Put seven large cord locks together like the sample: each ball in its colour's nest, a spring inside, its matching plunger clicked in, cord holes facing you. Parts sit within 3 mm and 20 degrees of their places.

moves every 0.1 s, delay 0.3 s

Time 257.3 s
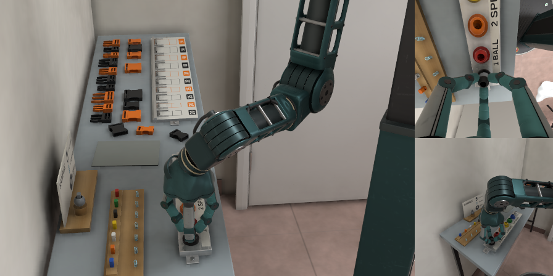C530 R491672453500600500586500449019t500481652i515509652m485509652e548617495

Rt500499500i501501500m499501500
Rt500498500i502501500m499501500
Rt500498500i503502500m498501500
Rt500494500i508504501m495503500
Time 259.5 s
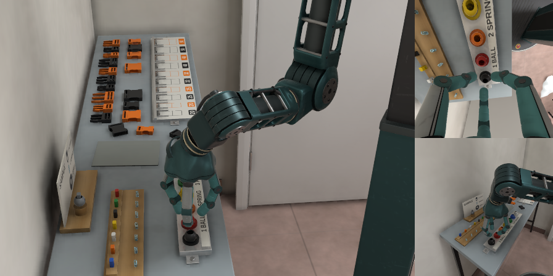C530 R491666460496600495580500440031t500476652i521512652m480512652e552618500

R500503522495510503500
R500506509
R500505502500501501500
hold
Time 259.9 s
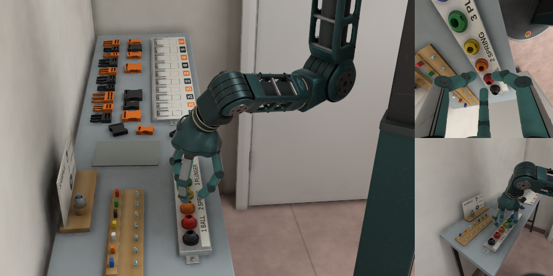C530 R490665476485598484564497423034t500475653i522513653m478512653e563618510

hold
R500500500
R500501500
R498508499
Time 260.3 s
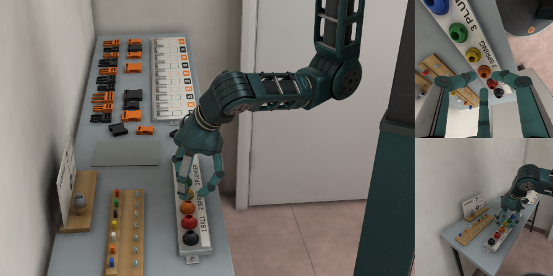C530 R490667479483597482560496420034t500475653i522513653m478512653e565617511

R497514498
R497515497
R498513497
R499509498
R499505499
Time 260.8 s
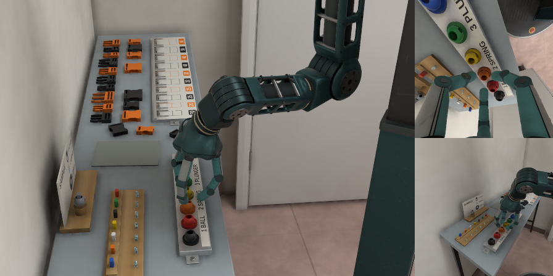C530 R490670478483597483561496421034t500475653i522513653m478512653e565618511

hold
hold
hold
Rt500505500i495497500m505497500
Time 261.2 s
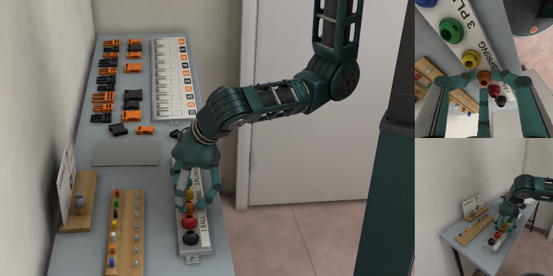C530 R489674477483597483561496421034t500475653i522513653m478512653e564618510

hold
Rt500505500i498499500m505497500
Rt500505500i500500499m505497500
Rt500505500m505497500
Rt500505500m505497500
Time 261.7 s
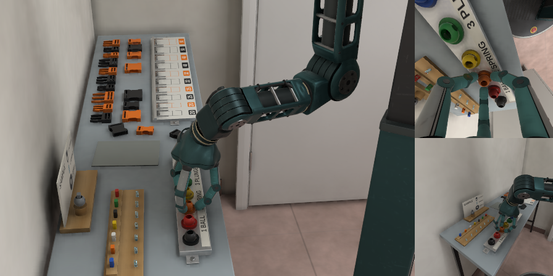C530 R489674477483597483561496421026t500479653i520511653m482510653e564618510

Rt500502499i496498499m503498498
Rt500505497i491495497m507496495
R501500500
R500498500t500506497m507496497
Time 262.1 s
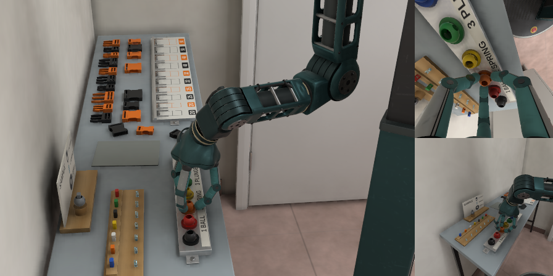C530 R489674477483597483561497421022t500483653i521512653m486508654e564618510

R500498500502498498500
R499499499505494496500
R498500499508491494500t500504499i496498499m503498499
R498499498509490493500
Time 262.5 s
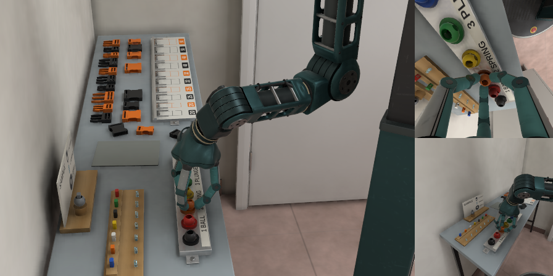C530 R489674477483597483561497421018t500483652i518510652m487507652e564618510

R499499498509490493500m504498498
R499500498508490493500
R499501499507492495500
R500502500
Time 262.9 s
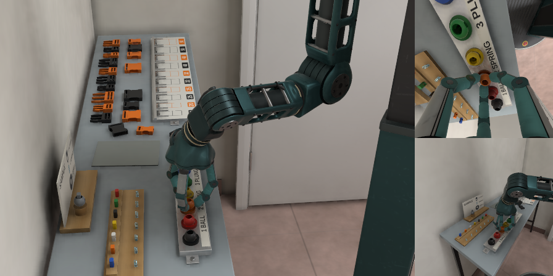C530 R489674477494600493570499429018t500483653i518510652m487507652e559618507

hold
R501501501
hold
hold
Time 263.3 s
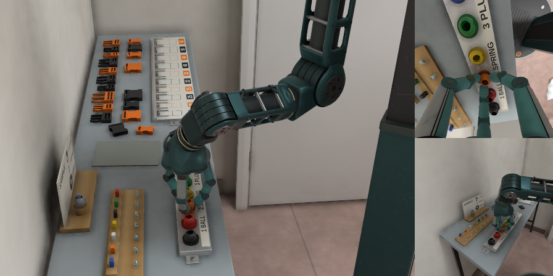C530 R489674477500600500576500436018t500483653i518510652m487507652e555618504

Rt500502499i498498499m502499499
Rt500501500i500500501m501500500
Rt500499500i501501500m499500500
Rt500498500i502501500m499501500
Rt500498500i502501500m498501500
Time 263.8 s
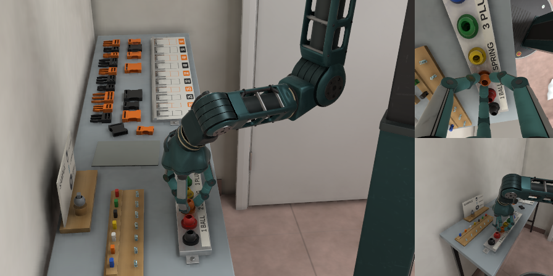C530 R489674477500600500576500435018t500483653i517510652m487508652e556618505

R500500500500499500500t500497500i503502500m498501500
Rt500492500i506504500m492505500
Ri505503500
Ri502501500
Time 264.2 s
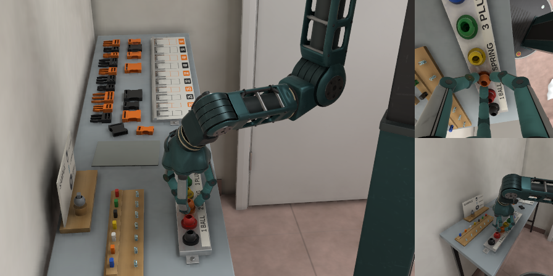C530 R489674477500600500576500435023t500481653i519511653m485509653e556618505

Rt500499499
R499497500
R499491500
R500484500
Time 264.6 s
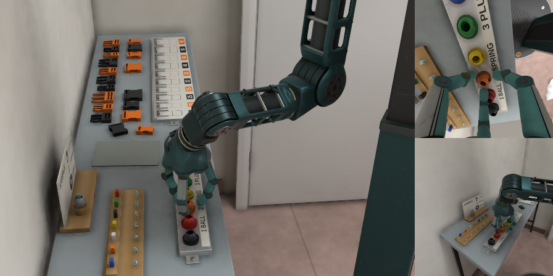C530 R489674477500600500577500436037t500473653i524514653m478513653e556618505

R500479500
R500482500
R500491500
hold
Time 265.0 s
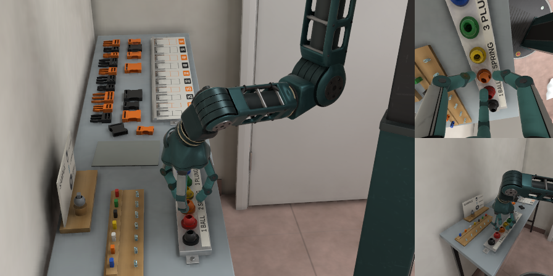C530 R489671477500600500577500436037t500473652i524514653m477513653e556618505

R500500500
hold
Rt500501500i498499499m503498499
R500500500500499499500t500504498i493496497m507496497
R499500500500493498500t500501500i498499499m502499499
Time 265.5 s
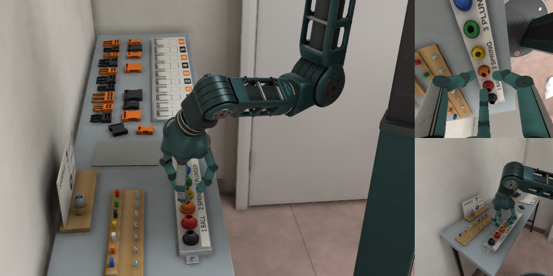C530 R489666477500600500577500436037t500473652i524514653m477513653e555618504

R498501499501483495500t500503500i496498499m504498499
R498501499501476493500t500503499i496498499m504498499
R497501499501475493500t500499501i502501502m497502502
R497501499501475493500i504502502m495503502
R497501498501474493500
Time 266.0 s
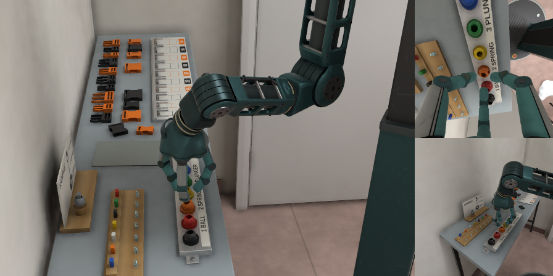C530 R489666477504600501584498446029t500476652i520511651m481511651e555618504

R498501499501479494500
R499501500501489497500
R500500500500496499500
hold
